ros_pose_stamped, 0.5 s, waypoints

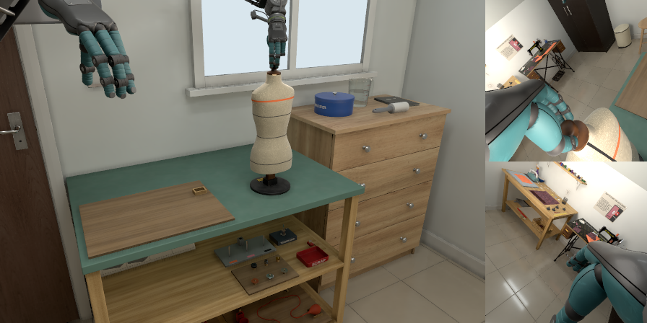R 456 -232 553, 2 7 -100, 97 -25 0, 96, tips 15 -12 123, 21 106 124, 4 106 125, -13 107 122. L 395 589 485, 1 0 -100, -47 88 0, 24, tips 15 -27 124, 24 -65 126, 6 -67 125, -10 -43 56. Base. Camera 896 -635 649, -42 82 -38, 89 45 -1
right_pose: {position: {x: 0.4557, y: -0.2321, z: 0.5528}, orientation: {x: -0.792, y: -0.610, z: -0.029, w: 0.021}}
right_gripper: {position: 0.0960}
right_thumb: {thumb_x: 0.0149, thumb_y: -0.0120, thumb_z: 0.1231}
right_index: {index_x: 0.0211, index_y: 0.1056, index_z: 0.1242}
right_middle: {middle_x: 0.0040, middle_y: 0.1063, middle_z: 0.1253}
right_ring: {ring_x: -0.0125, ring_y: 0.1067, ring_z: 0.1216}
left_pose: {position: {x: 0.3948, y: 0.5895, z: 0.4854}, orientation: {x: -0.244, y: 0.970, z: 0.001, w: 0.004}}
left_gripper: {position: 0.0242}
left_thumb: {thumb_x: 0.0154, thumb_y: -0.0267, thumb_z: 0.1243}
left_index: {index_x: 0.0238, index_y: -0.0649, index_z: 0.1257}
left_middle: {middle_x: 0.0058, middle_y: -0.0669, middle_z: 0.1248}
left_ring: {ring_x: -0.0100, ring_y: -0.0425, ring_z: 0.0560}
base: {forward: 0.0000, left: 0.0000, turn_left: 0.000}

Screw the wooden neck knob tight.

right_pose: {position: {x: 0.4555, y: -0.2324, z: 0.5529}, orientation: {x: -0.791, y: -0.610, z: -0.029, w: 0.021}}
left_pose: {position: {x: 0.3943, y: 0.5911, z: 0.4851}, orientation: {x: 0.080, y: 0.997, z: 0.003, w: 0.000}}
left_gripper: {position: 0.0093}
left_thumb: {thumb_x: 0.0155, thumb_y: -0.0313, thumb_z: 0.1233}
left_index: {index_x: 0.0230, index_y: -0.0619, index_z: 0.1247}
left_middle: {middle_x: 0.0058, middle_y: -0.0655, middle_z: 0.1243}
left_ring: {ring_x: -0.0099, ring_y: -0.0430, ring_z: 0.0573}
